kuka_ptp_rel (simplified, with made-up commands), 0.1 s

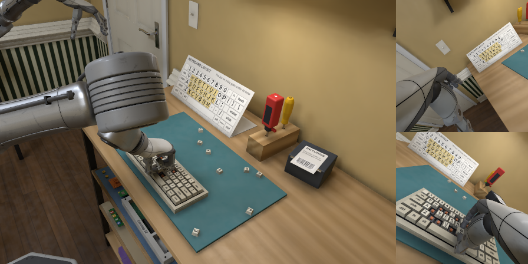R joints 107 69 -119 128 -136 55 -74, 535 -239 42, 6 0 -100, 100 -6 6, 4, tips 17 36 123, 19 64 124, 7 47 78, -11 44 69. L joints 55 74 -19 130 75 -100 59, 567 322 293, 0 0 -100, -100 0 0, 104, tips 9 10 133, 25 -112 135, 7 -113 135, -11 -113 131. Torso joints 713. Base. Camera 195 -836 675, 51 63 -58, 80 -60 5

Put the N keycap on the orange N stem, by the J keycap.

R: PTP_REL {A1 0.14, A2 0.14, A3 -0.04, A4 0.07, A5 0.14, A6 -0.03, A7 -0.13}
R: GRIP(2.3)
